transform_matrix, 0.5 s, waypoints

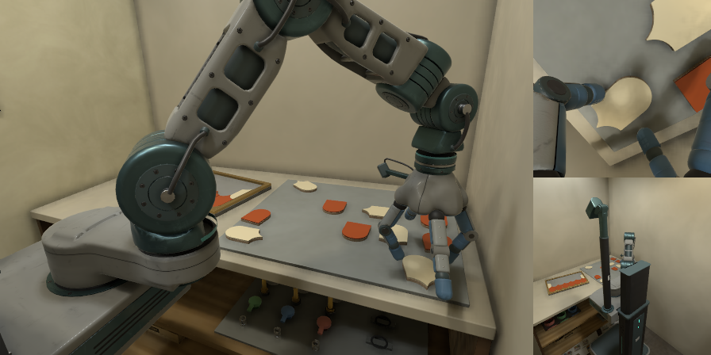R 341 -477 49, 0 0 -100, 23 -97 0, 59, tips 0 -39 157, 124 0 138, 0 39 157, -124 0 139. Base. Camera -218 -453 379, 84 43 -33, 43 -90 -5
matrix: 0.974 0.228 0.002 0.341 0.228 -0.974 0.002 -0.477 0.003 -0.002 -1.000 0.049; gripper: 0.059; thumb: 0.000 -0.039 0.157; index: 0.124 0.000 0.138; middle: 0.000 0.039 0.157; ring: -0.124 0.000 0.139
base: 0.000 0.000 0.000

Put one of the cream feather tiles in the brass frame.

matrix: 0.974 0.227 0.002 0.341 0.227 -0.974 0.002 -0.477 0.002 -0.001 -1.000 0.023; gripper: 0.060; index: 0.123 0.000 0.139; ring: -0.123 0.000 0.139
